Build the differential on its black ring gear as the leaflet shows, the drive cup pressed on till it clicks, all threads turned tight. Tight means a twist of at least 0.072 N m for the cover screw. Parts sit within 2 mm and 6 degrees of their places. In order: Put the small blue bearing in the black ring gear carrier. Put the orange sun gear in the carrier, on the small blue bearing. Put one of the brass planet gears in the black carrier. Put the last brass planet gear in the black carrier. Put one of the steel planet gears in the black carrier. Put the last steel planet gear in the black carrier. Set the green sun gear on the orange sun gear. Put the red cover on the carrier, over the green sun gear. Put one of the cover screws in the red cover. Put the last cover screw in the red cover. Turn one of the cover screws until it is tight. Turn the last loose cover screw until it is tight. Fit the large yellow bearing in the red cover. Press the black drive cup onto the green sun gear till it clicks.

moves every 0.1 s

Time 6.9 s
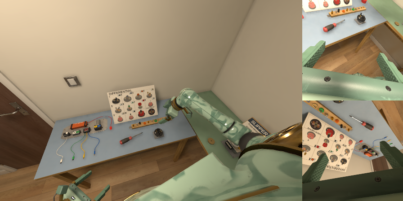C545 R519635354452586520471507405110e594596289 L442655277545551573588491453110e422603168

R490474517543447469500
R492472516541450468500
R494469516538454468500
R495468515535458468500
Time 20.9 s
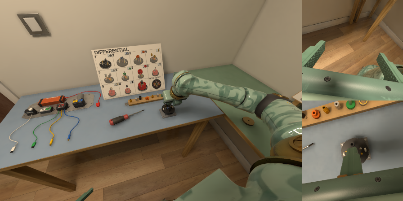C545 R527609354490592538596500526000e601567309 L450654260545551573588491453110e411592158

R501502497481500495500
R501503497482500495500
R500503498482500495500
R500502499483500495500
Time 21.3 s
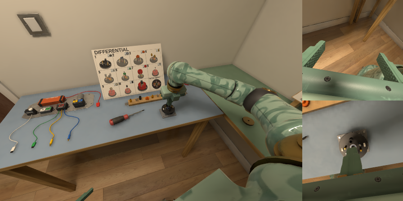C545 R527611353496599515597500526000e594566315 L450654260545551573588491453110e411592157

R500501499484500496500
R500501499490500497500
hold
hold
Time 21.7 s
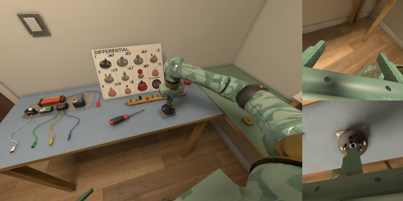C545 R527611353500600500597500526000e589564318 L450655260545551573588491453110e411592157

hold
hold
R501503500
R501507500
R501511500
